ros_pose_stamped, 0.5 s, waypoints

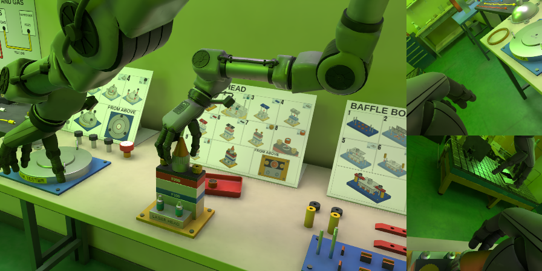R 441 -325 175, 0 -2 -100, 55 83 -1, 57, tips 15 11 124, 24 83 125, 5 83 125, -11 40 66, -27 38 59. L 630 -54 203, 0 0 -100, -100 0 0, 96, tips 15 12 123, 26 -105 124, 5 -106 125, -16 -106 122, -40 -102 103. Base. Camera 33 433 578, 39 -84 -38, -90 -43 4
right_pose: {position: {x: 0.4407, y: -0.3252, z: 0.1746}, orientation: {x: 0.288, y: 0.958, z: -0.008, w: 0.004}}
right_gripper: {position: 0.0566}
right_thumb: {thumb_x: 0.0150, thumb_y: 0.0110, thumb_z: 0.1242}
right_index: {index_x: 0.0237, index_y: 0.0825, index_z: 0.1255}
right_middle: {middle_x: 0.0050, middle_y: 0.0827, middle_z: 0.1250}
right_ring: {ring_x: -0.0113, ring_y: 0.0401, ring_z: 0.0657}
right_little: {little_x: -0.0271, little_y: 0.0379, little_z: 0.0592}
left_pose: {position: {x: 0.6296, y: -0.0540, z: 0.2026}, orientation: {x: -0.707, y: 0.707, z: 0.000, w: 0.000}}
left_gripper: {position: 0.0960}
left_thumb: {thumb_x: 0.0150, thumb_y: 0.0120, thumb_z: 0.1231}
left_index: {index_x: 0.0259, index_y: -0.1055, index_z: 0.1244}
left_middle: {middle_x: 0.0050, middle_y: -0.1062, middle_z: 0.1253}
left_ring: {ring_x: -0.0161, ring_y: -0.1063, ring_z: 0.1217}
left_little: {little_x: -0.0397, little_y: -0.1020, little_z: 0.1032}
base: {forward: 0.0000, left: 0.0000, turn_left: 0.000}

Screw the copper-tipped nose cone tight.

right_pose: {position: {x: 0.4410, y: -0.3249, z: 0.1759}, orientation: {x: -0.272, y: 0.962, z: -0.001, w: 0.002}}
right_gripper: {position: 0.0565}
right_index: {index_x: 0.0233, index_y: 0.0824, index_z: 0.1255}
right_middle: {middle_x: 0.0050, middle_y: 0.0825, middle_z: 0.1250}
right_ring: {ring_x: -0.0115, ring_y: 0.0401, ring_z: 0.0658}
right_little: {little_x: -0.0272, little_y: 0.0378, little_z: 0.0593}
left_pose: {position: {x: 0.6297, y: -0.0538, z: 0.2028}, orientation: {x: -0.707, y: 0.707, z: 0.000, w: 0.000}}
base: {forward: 0.0000, left: -0.0001, turn_left: 0.000}
